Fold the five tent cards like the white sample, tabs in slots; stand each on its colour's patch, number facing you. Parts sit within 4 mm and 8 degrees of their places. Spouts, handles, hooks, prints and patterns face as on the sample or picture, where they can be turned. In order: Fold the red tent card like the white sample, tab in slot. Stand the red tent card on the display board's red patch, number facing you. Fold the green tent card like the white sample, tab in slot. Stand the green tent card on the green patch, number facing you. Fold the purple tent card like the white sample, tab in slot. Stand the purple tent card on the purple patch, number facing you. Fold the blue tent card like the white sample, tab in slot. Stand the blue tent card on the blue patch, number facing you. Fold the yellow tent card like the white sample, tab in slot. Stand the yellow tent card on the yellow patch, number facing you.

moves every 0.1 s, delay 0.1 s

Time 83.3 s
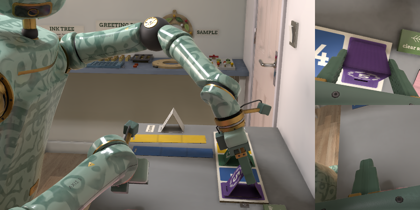C517 R484612473508557582600500490000e435591372 L557616485535593497491500400069e500538543

L500501500500500500510
L500501500500500500506
hold
hold
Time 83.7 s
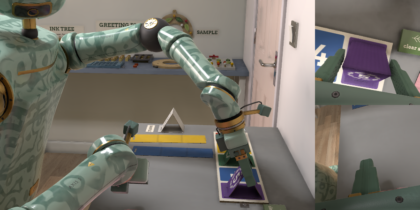C517 R484612473508557582600500490000e435591372 L557617485536593497491500400075e500539542

hold
L499499500
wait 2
L495495501
L490490501
L482482502
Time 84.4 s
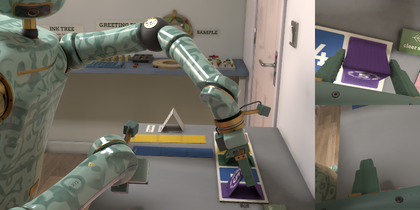C517 R484612473508557582600500490000e435591372 L556616485536593497491500400075e500538543

L475477504
L473478511500500502500
L474482519500500503500
L480493531500500505500
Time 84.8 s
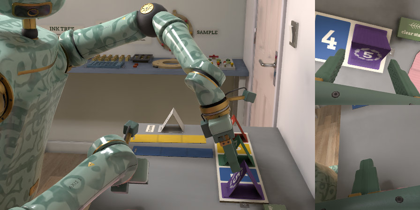C517 R484612473508557582600500490000e435591372 L546607487535594496491500400075e497528549

L486504541501500507504
L492513547501500509500e500499536
L494517551501500510500e499504537
L495518553501499510500e499510539
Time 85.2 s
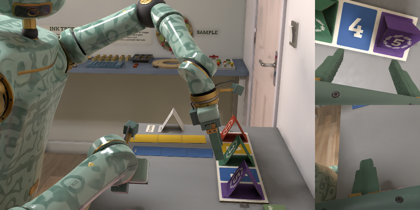C517 R484612473508557582600500490000e435591372 L540608504526596497490499400079e497525564

L495519553501499510500e498516542
L495518553501500509500e497519540
L495517552502500509500e494521540
L495515546501500508500e494521533
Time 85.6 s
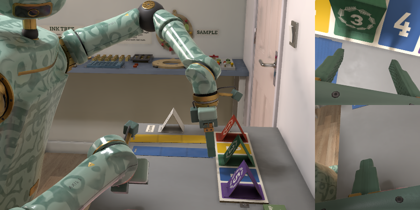C517 R484612473508557582600500490000e435591372 L538617527512599498491499400079e496531582

L496513539501500507500e494515524
L497510528501500505500e495512517
L498505518501500503500e497511512
L499502509
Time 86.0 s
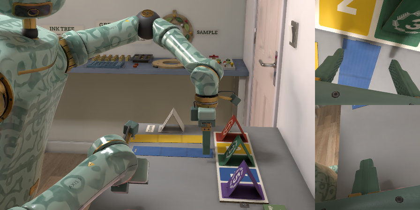C517 R484612473508557582600500490000e435591372 L536623544501600499491499400079e493538595

hold
hold
hold
L498505500500499500500
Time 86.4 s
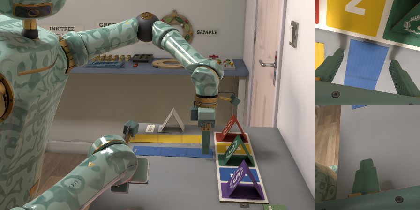C517 R484612473508557582600500490000e435591372 L536624547500600499491499400079e492540596

L497510500
L498509500
L499506500
L500505499
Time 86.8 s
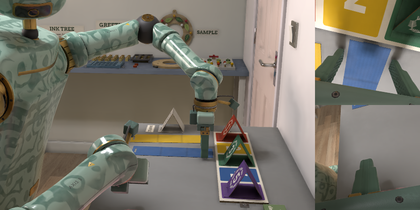C517 R484612473508557582600500490000e435591372 L535627547500600499492499400079e493541596

L500505500
L500504500500500500485
hold
hold
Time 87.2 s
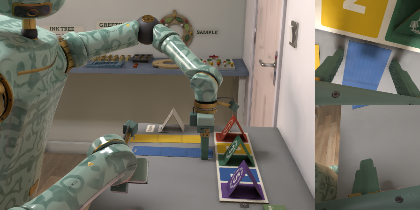C517 R484612473508557582600500490000e435591372 L535628547500600500492500400069e493542596

hold
hold
L499500500
L499496500
L499490500
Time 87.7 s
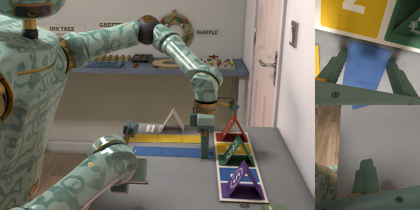C517 R484612473508557582600500490000e435591372 L535628547500600500492500400068e493542596

L499486500
hold
hold
L500499501
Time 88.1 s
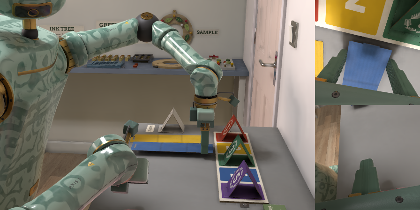C517 R484612473508557582600500490000e435591372 L535624546500600500492500400068e492540596

hold
L499499499
L499500494
L498500487
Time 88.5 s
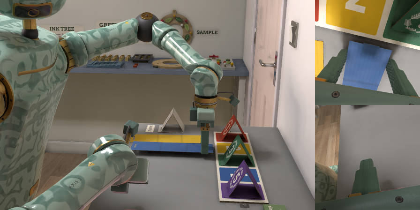C517 R484612473508557582600500490000e435591372 L535624546500600500492500400068e492540596

L497499476
L496499466
L495499458
L495500452
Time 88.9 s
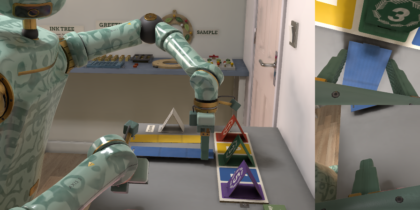C517 R484612473508557582600500490000e435591372 L534624537500600500492500400068e496540590

L495500451500501500500
L495499450
L497499451
L499500452
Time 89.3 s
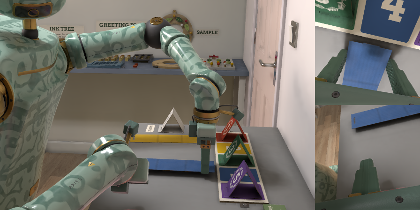C517 R484612473508557582600500490000e435591372 L532624512500600501491501400068e501541573

L502501457499500498500
L503503464499500497500
L503504476499500496500
L502505486499500495490
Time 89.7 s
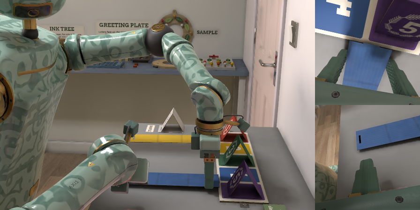C517 R484612473508557582600500490000e435591372 L533625495502600500491500400068e503544556

L501504494499500496500
R499500501 L500503499500500497500
R500503506 L501503501
R500506513 L501504501
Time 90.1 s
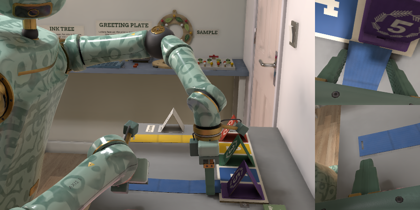C517 R484612473508557582600500490000e435591372 L534627492508600500491500400068e503546553

R501512523 L500503501
R502516530 L499502501500500498506
R502517529 L494500501500500495500e498490503
R501515525 L489497502499500492500e498487505
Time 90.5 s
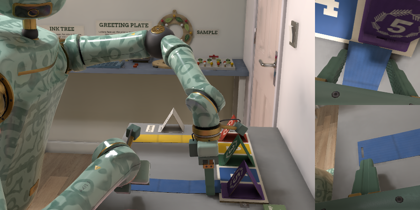C517 R485618484508557582600500491000e441598379 L534627492510600499491500400068e503545554

R500511516 L487495502499500490500
R500508509 L488495502499500489500
R500510504 L492496501499500489500
R500511501 L497496500499500489500
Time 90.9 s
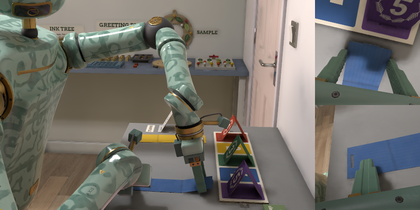C517 R486623490508557582600500491000e444604385 L529625493525597498491500400068e502539556

R500507500 L498494500499500485500
L497492500499500480500
L495491500499500478500
L494491501499500477500
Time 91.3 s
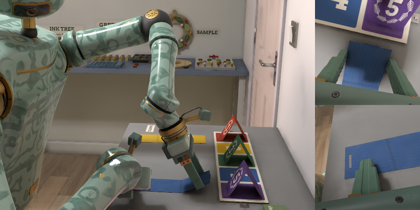C517 R486625491508557582600499491000e443604385 L527622493549587496491500400068e500534555

L493491501499500477500
L492492500498501478500
L492493500498501479500e490495464
L492495500499500484500e482487455
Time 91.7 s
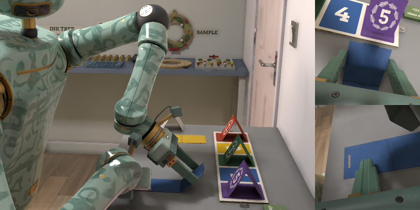C517 R486625491508556582600499491000e443605385 L525619493576564493491500400068e497530545

L497499500500500495500e487487475
L502502500502500507511e499494505
L505505501503499517500
L508507500503499521500
